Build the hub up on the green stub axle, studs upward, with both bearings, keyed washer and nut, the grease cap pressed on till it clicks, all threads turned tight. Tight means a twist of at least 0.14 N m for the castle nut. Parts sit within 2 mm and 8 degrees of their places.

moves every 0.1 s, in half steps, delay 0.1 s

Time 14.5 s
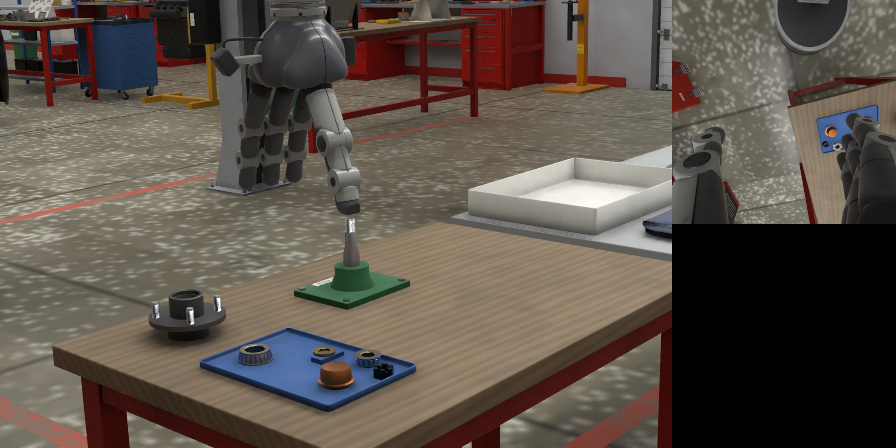C514 R490564547500600500451500587152t500408676i530590678m500590678r470590678e398464526

hold
B503500504
B513500514
B525501529
R504504507 B536501542
R503502508 B545502552
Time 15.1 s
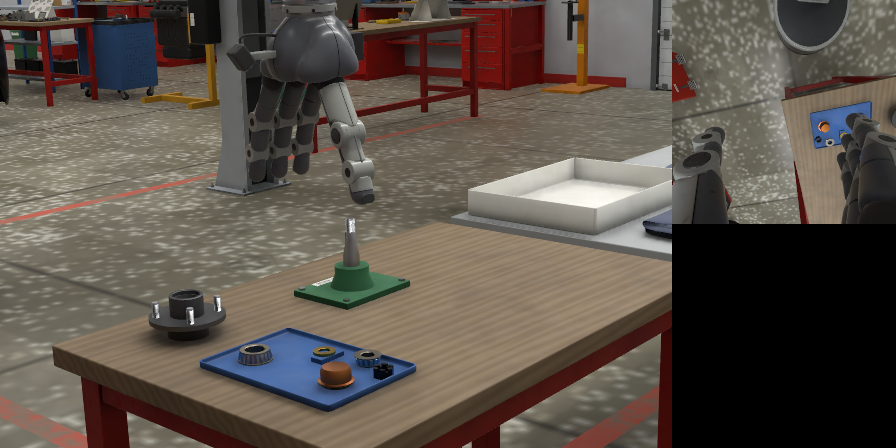C514 R494564561500600501446500584152t500408676i530590678m500590678r470590678e402464531

R500500503 B553503562
B559504568
B562504570
R501500504 B561504569
B559504567
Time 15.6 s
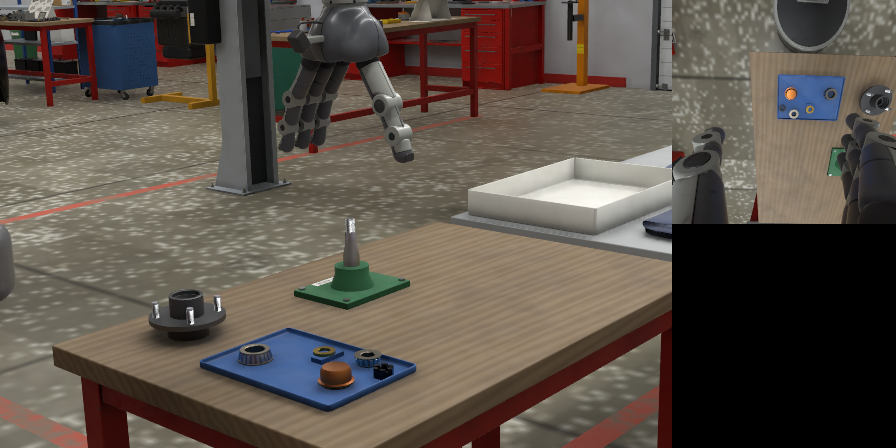C514 R503564618500600500426500568152t500408676i530590678m500590678r470590678e421464565

B554503562
B547503553
B538502543
R498498494 B527501529
B514501516
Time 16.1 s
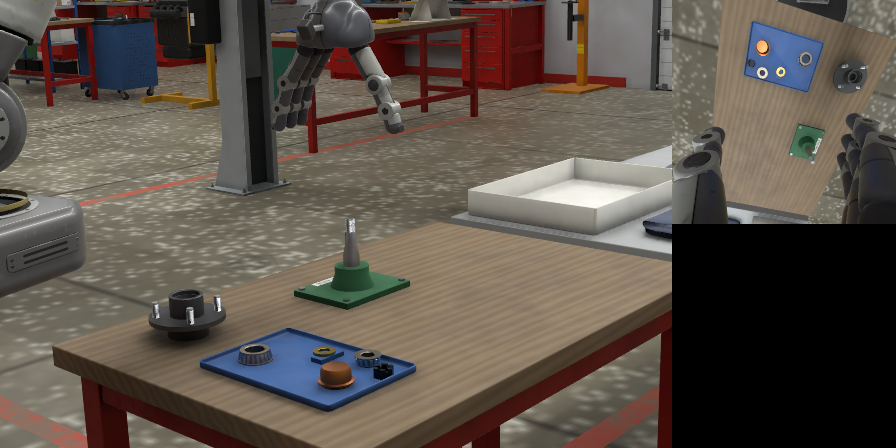C514 R499564666500600500414500551152t500408676i530590678m500590678r470590678e430465599

R501498491
hold
hold
hold
B500500500
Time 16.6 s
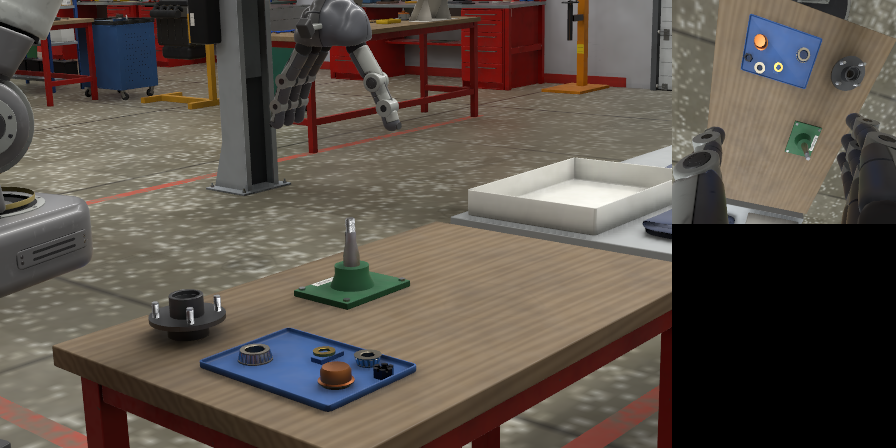C514 R498564669500600500413500549152t500408676i530590678m500590678r470590678e431464603

Ri500505498r500505498
Ri500516492r500516492
Ri500522488r500522488
R500500500i500522486r500522486
Ri500516489r500516489
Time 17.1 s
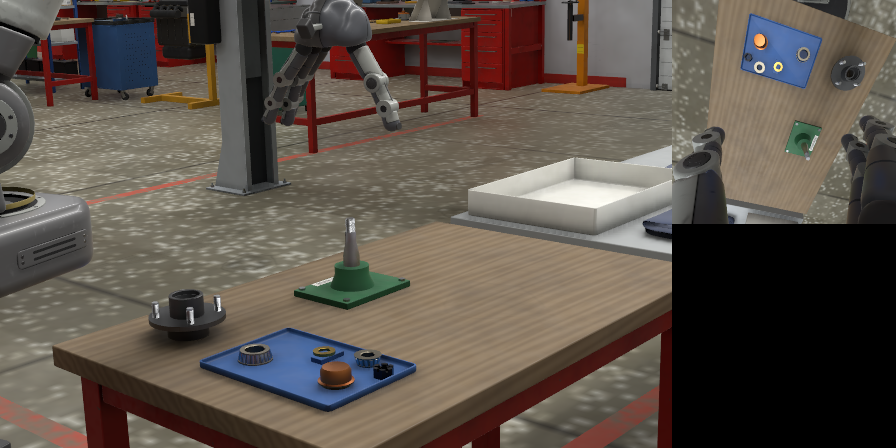C514 R498564669500600500413500549152t500407676i530608669m500590678r470608669e431464603

Ri500512491r500512491
Ri500508494r500508494
Ri500505496r500505496
R499502498t500503500m500497500
R489518491500498500500t500512500m500489500
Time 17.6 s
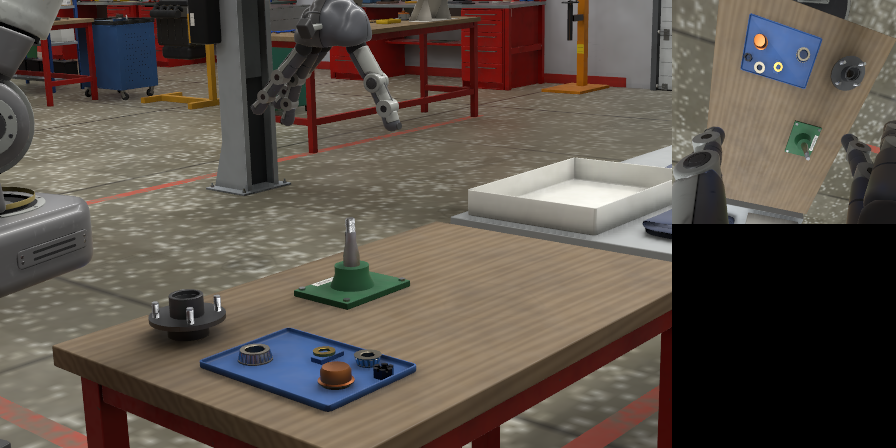C514 R498564669500600500413500549152t500407676i530624657m500590678r470624657e431464603

R476538484500496500500m500489500
R465558475500492500500t500510499m500490499
R459570468500488500500t500508499m500490499
R454576466500486500500t500507500m500489500
R452580464500486500500t500507500m500488500
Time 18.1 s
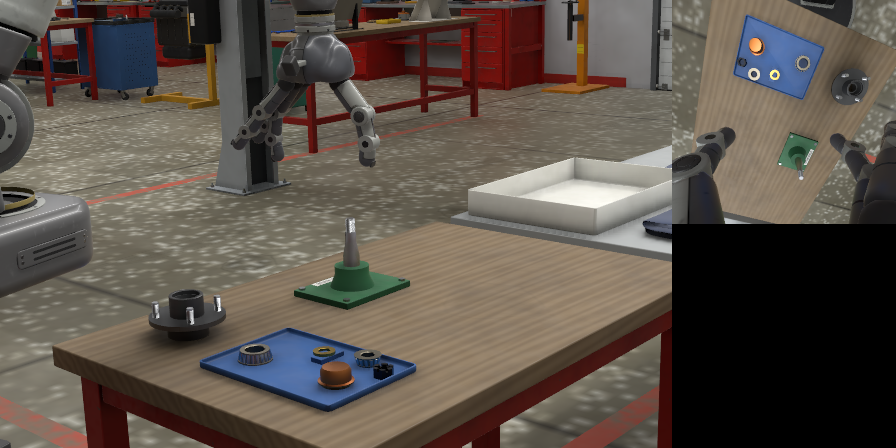C514 R490578663500600500410500543126t500423676i530625657m500572678r470625657e429463601

R452582464500486500500t500507500m500488500
R454582466500486500500t500507500m500488500
R454582466500486500500t500508500m500488500
R454582466500486500500t500508499m500488500
R455582468500486500500t500509500m500488500
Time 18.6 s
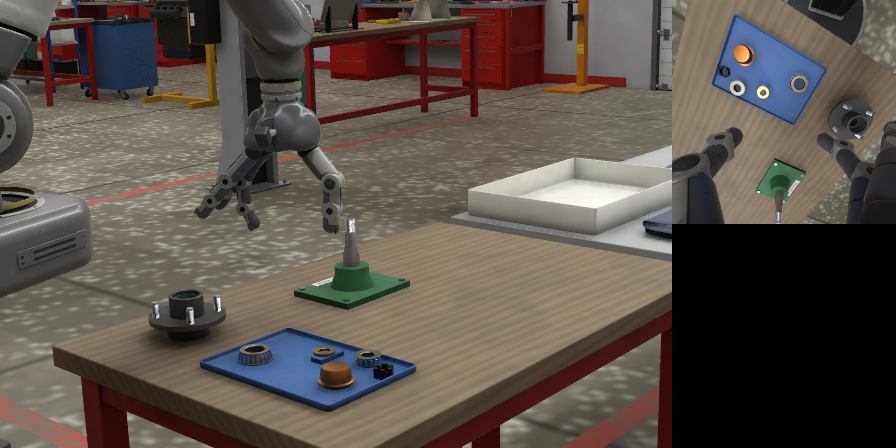C514 R477602653500600500405500530097t500433676i530625657m500554678r470625657e429463601

R457582467500486500500t500509500m500488500
R460580470500488500500t500510500m500495500
R465576473502488499500t500510500m500495500
R473564481502492499500t500510500m500496500
R483550486500496500500t500511500
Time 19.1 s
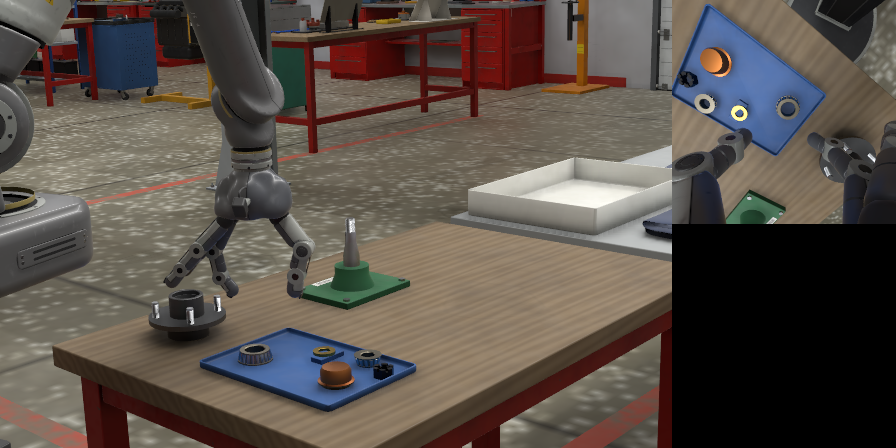C514 R466624645500600500402500518072t500446676i530625657m500542678r470625657e436468606

R492528494t500512500
R498508499t500505499i500499501m500490498r500499501
Rt500502500i500500499m500499500r500500499
Rt500506499i500499500m500494499r500499500
Rt500503500i500501499m500504501r500501499
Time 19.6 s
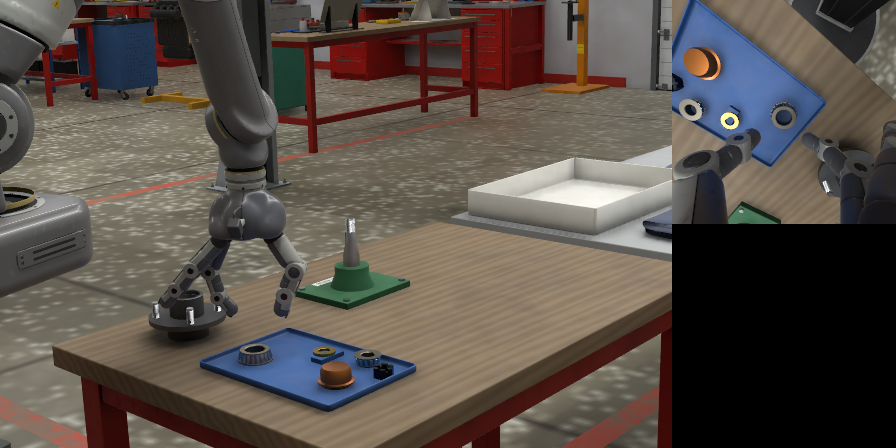C514 R464630643500600500401500517055t500456676i530624658m500535677r470624658e439471609

hold
hold
hold
hold
R499522496
R497546490
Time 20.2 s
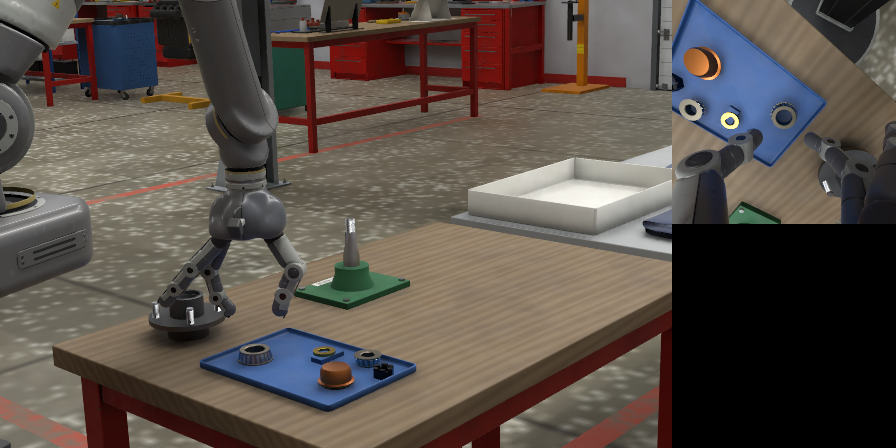C514 R464630643500600500401500517055t500459676i530625656m500538678r470625656e439471609

R498558492
R498558494
R497546497
R499530498
R500514500
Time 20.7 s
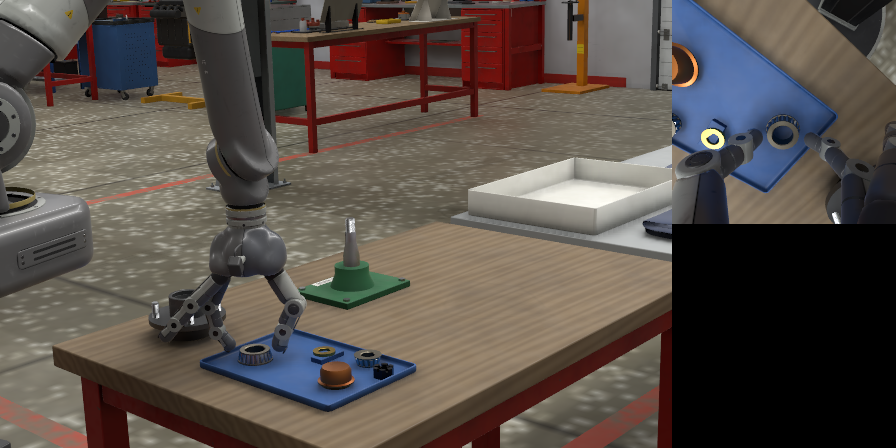C514 R464644642500600500401500517055t500459676i530625657m500538678r470625657e446480617

hold
hold
hold
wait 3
Rt500508500m500492500
Rt500512500m500488500
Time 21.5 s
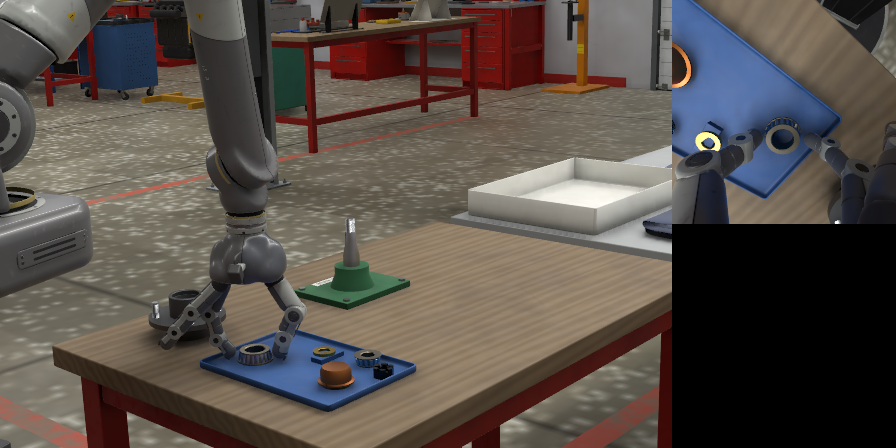C514 R464646642500600500401500517055t500459676i530625657m500538678r470625657e446482619

Rt500512500m500488500
Rt500501500i500499501m500498499r500499501
Rt500506497i500495504m500487495r500495504
Rt500514495i500493506m500476491r500493506
Rt500518494i500493506m500472490r500493506
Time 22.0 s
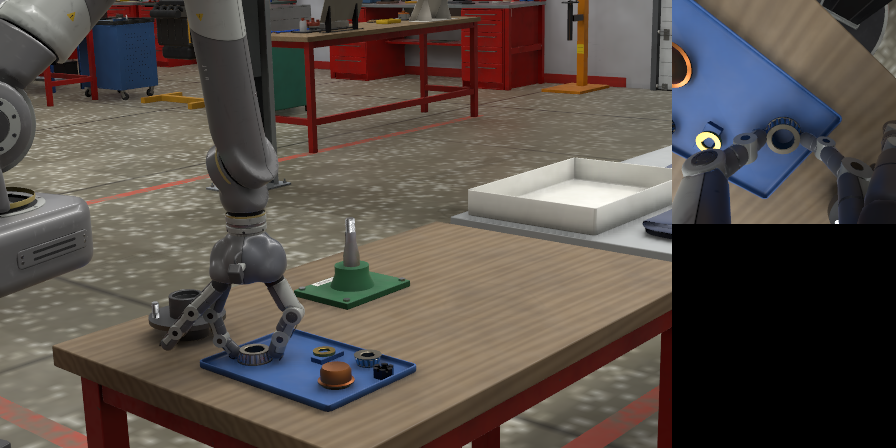C514 R464646642500600500401500517042t500465676i530622659m500531678r470622659e446482619

Ri500492506r500492506
Rt500520494i500492506m500472490r500492506
Ri500492506r500492506
Ri500492505r500492505
Ri500492505r500492505
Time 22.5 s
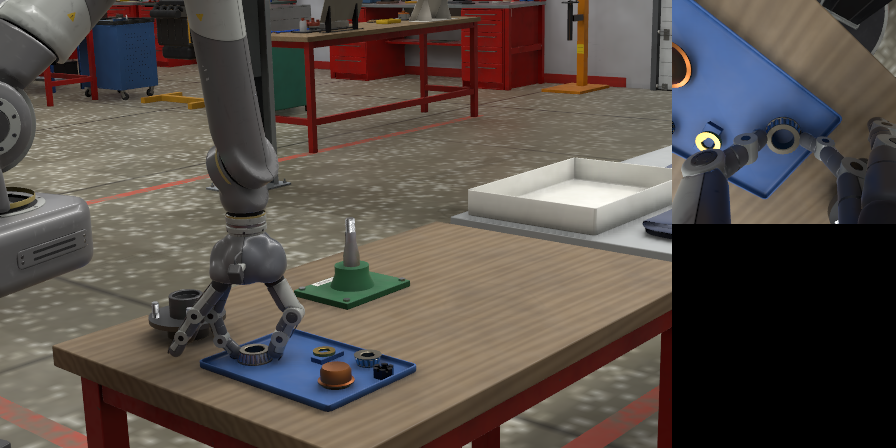C514 R464646642500600500401500517040t500466675i530611668m500530677r470611668e446482619

Ri500492505r500492505
R500496500i500492504r500492504
R500488500
R500474500
R500462500i500496502r500496502
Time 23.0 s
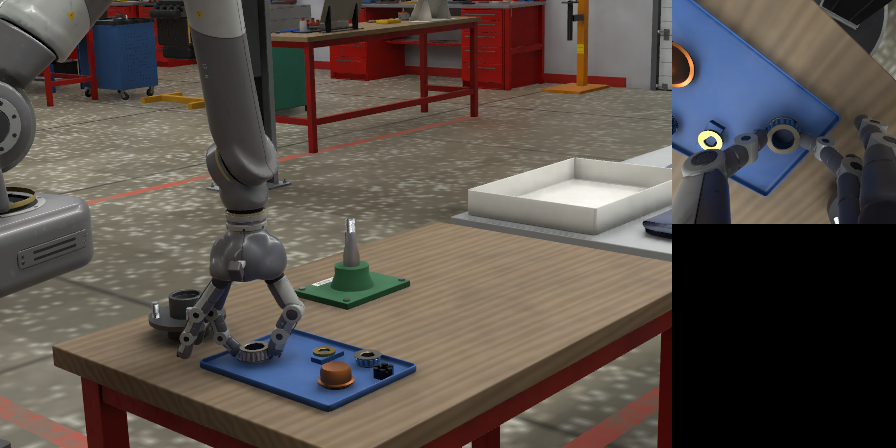C514 R464644642500600500401500517040t500466675i530598675m500530677r470598675e446481618

R502444508
R507426517
R513416530501500502500e463458461
R522416546
R529422562
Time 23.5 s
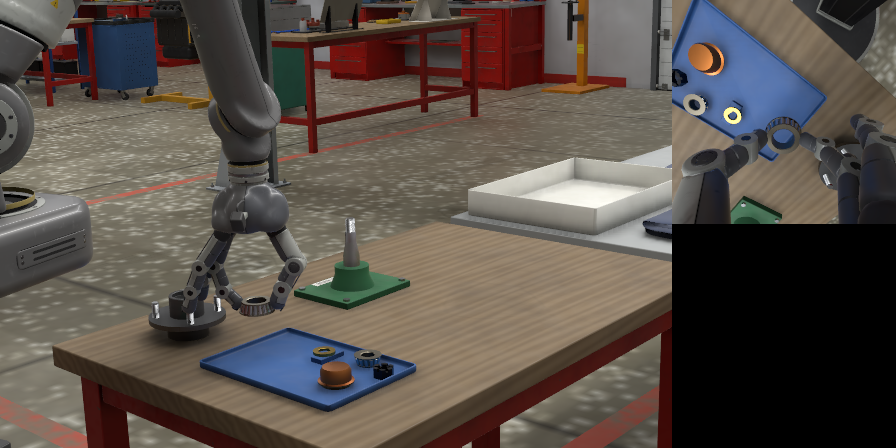C514 R466625647500600500401500517040t500466675i530595676m500530677r470595676e438471609

R532432574
R534444580
R538452585
R541462588
R542470592
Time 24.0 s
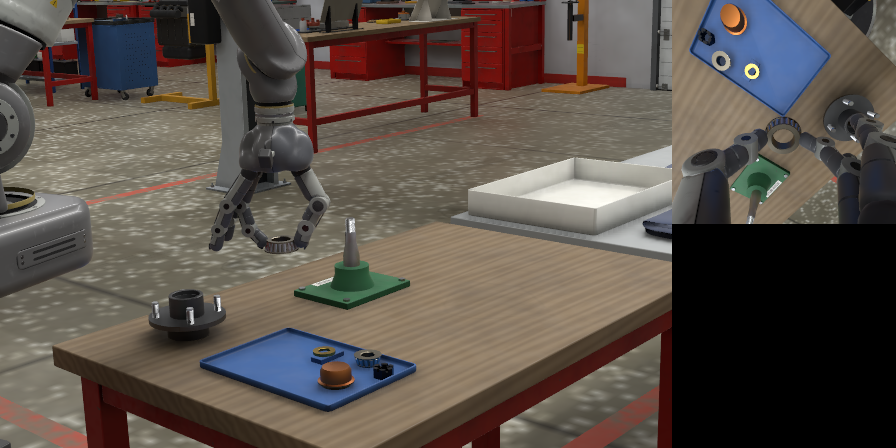C514 R476608668500600500401500517040t500466675i530595676m500530677r470595676e435469609

R543476594
R543482594
R543486594
R543492594
R543498596
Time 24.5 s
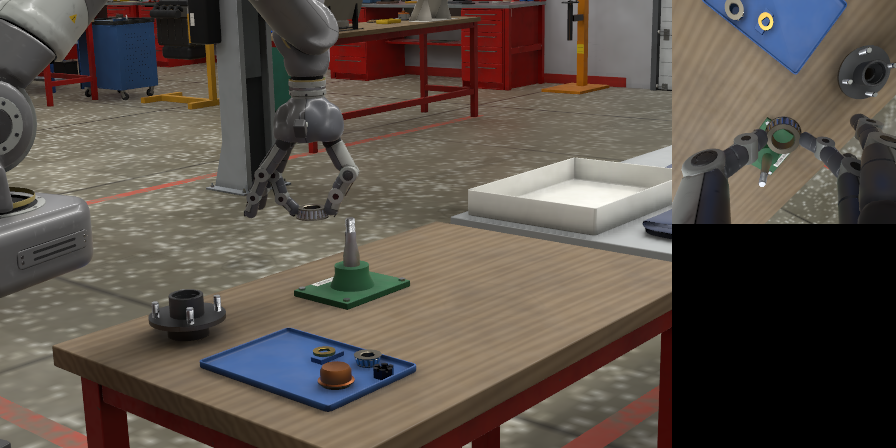C514 R487603695499600500401499517040t500466675i530595676m500530677r470595676e442481622

R543502596
R542508592
R540514584
R534520571
R524528551
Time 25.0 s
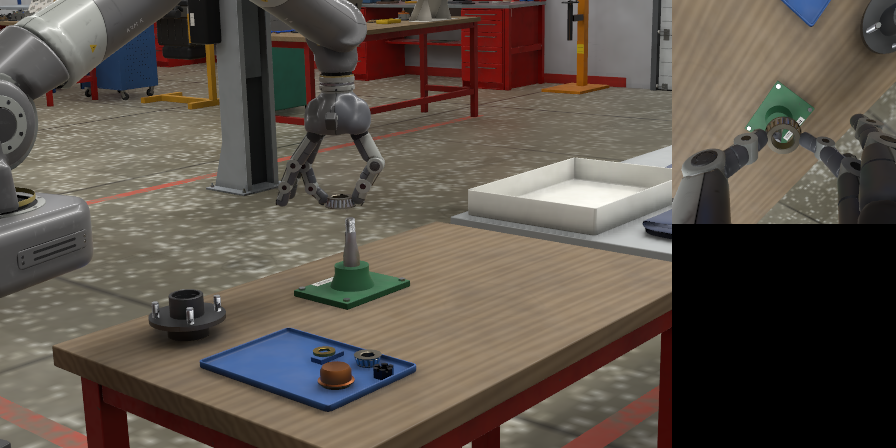C514 R498605719499600499401499517040t500466675i530595676m500530677r470595676e448504639

R514526531
hold
R502500501
hold
hold
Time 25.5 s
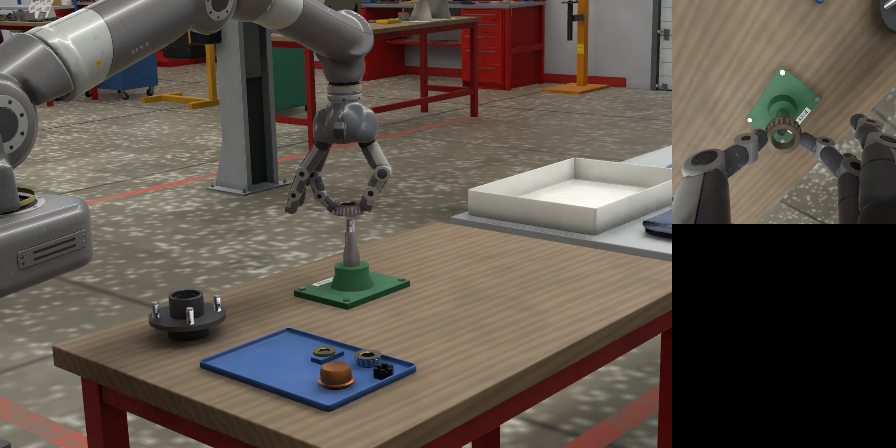C514 R501610725499600500401500517040t500466675i530595676m500530677r470595676e449516645

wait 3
R500498500
hold
hold
R502502501
R502506501
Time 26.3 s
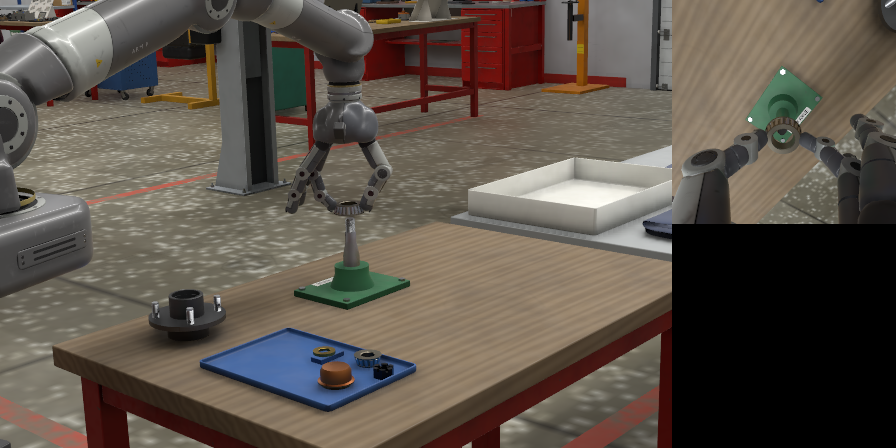C514 R501610725500600500401500517040t500466675i530595676m500530677r470595676e449515645

R502508501
R501510502
R500518500
R500526500
R500538500
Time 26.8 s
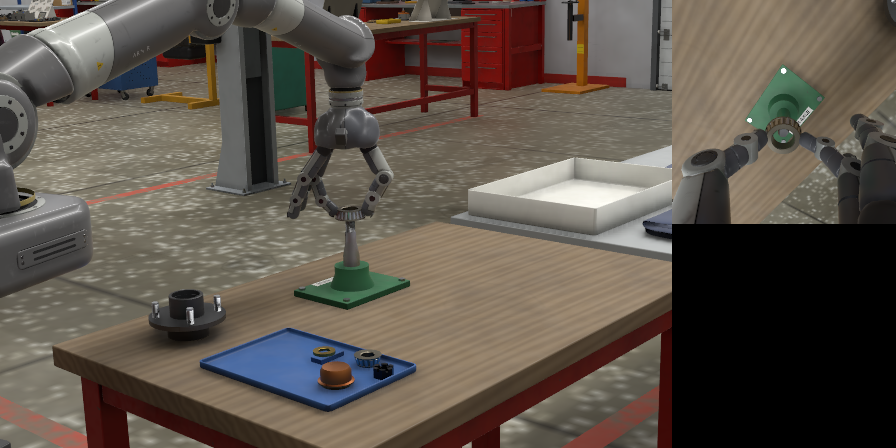C514 R502613726500600500401500517040t500466675i530595676m500530677r470595676e450518646

R500546500
R499552498
R500552500
R500544500
R500532500
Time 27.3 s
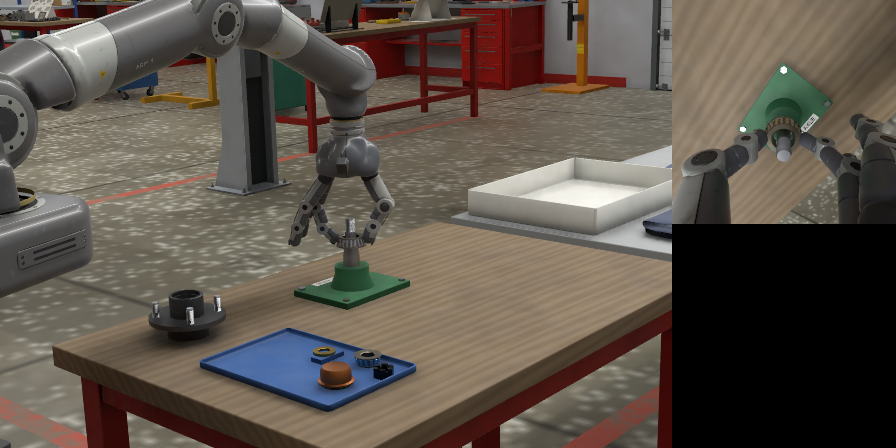C514 R502626726500600500401500517040t500466675i530595676m500530677r470595676e451525647

R500522500
R500516500
R500516500
R500514500
R500508500
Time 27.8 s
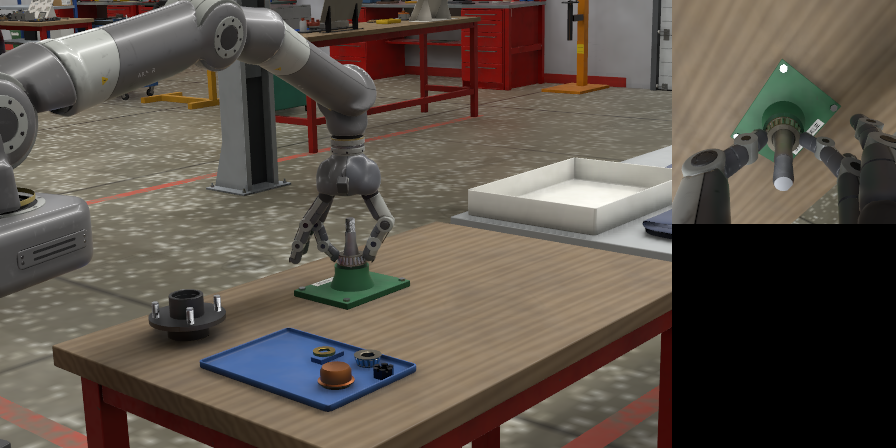C514 R502633726500600500401500517040t500466675i530595676m500530677r470595676e452529648

hold
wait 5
R500504500t500514497i500499500m500477494r500499500
Rt500499504i500498501m500495502r500498501
Rt500470508i500497501m500523507r500497501
R500506500t500451503i500497501m500542505r500497501
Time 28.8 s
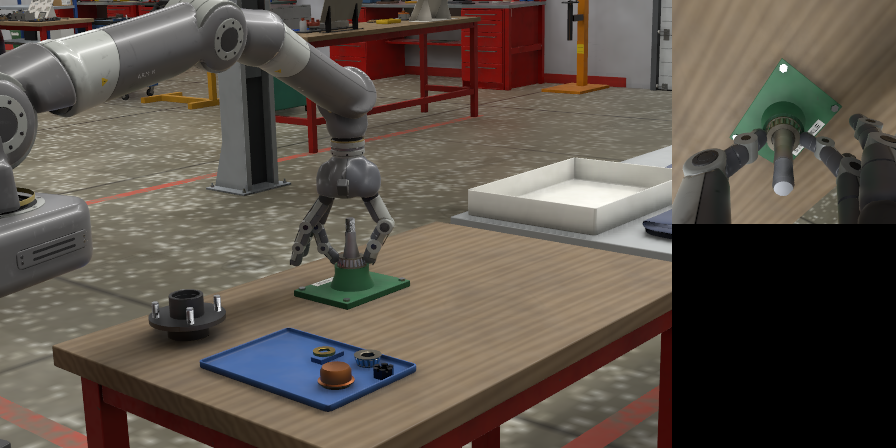C514 R502634726500600500401500517044t500464678i530594677m500531679r470594677e452530648

Rt500449497i500497501m500546501r500497501
Rt500465493m500534496
Rm500522494
Rm500513495
Rm500507497
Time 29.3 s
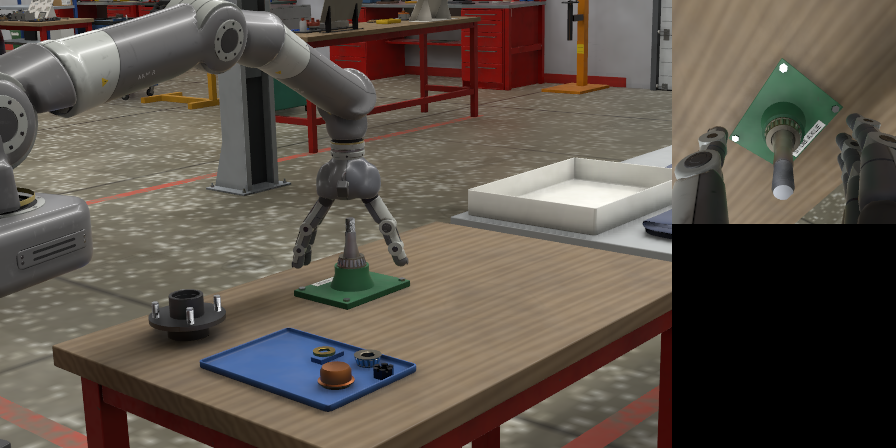C514 R502635726500600500401500517152t500410677i530591678m500586680r470591678e452530648

R500486500t500503499i500495500m500498499r500495500
R500462500
R499436498t500504499i500495500m500496500r500495500
R499416498t500503500i500496500m500496500r500496500
R492410494i500499500m500499500r500499500
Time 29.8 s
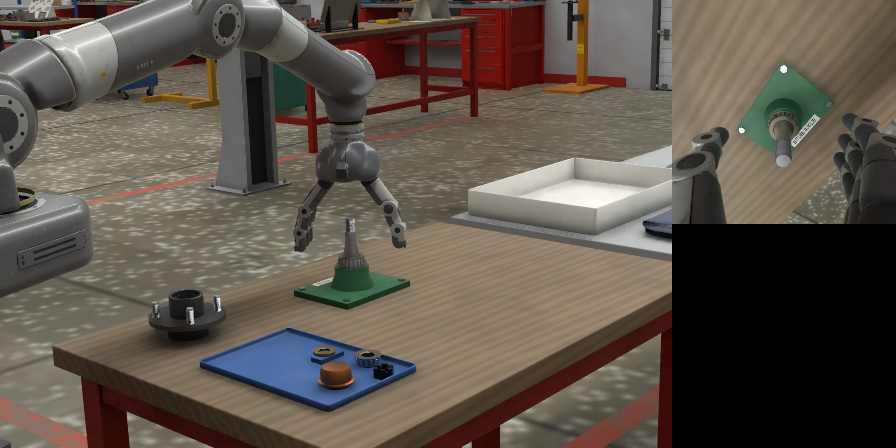C514 R502624726500600500401500517148t500413676i530584678m500585678r470584678e451525647

R479416485t500504502i500498501m500498501r500498501
R462436472t500502500i500499500m500498500r500499500
R443466456498502501500t500504501i500497500r500497500
R430490448t500511502i500494501m500494501r500494501
R423500444500502500500t500499500i500501500m500501500r500501500
